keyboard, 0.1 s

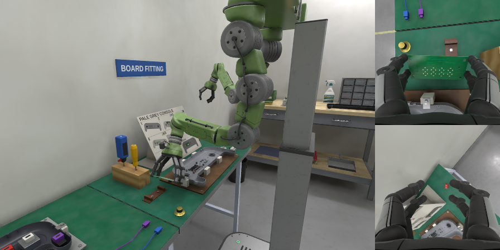R 130 201 1580, -40 90 17, 91 38 14, 49, tips 18 -33 147, 18 32 147, -18 32 147, -18 -32 147. L -95 437 795, -23 86 -46, -80 10 59, 119, tips 18 68 147, 18 -67 147, -18 -67 147, -18 68 147. Base. Camera 519, 0 25 97, 100 1 0

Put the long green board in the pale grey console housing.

R> a19 r10 s17 q3 j2 L> a5 r11 s18 k6 q1 j3 x14
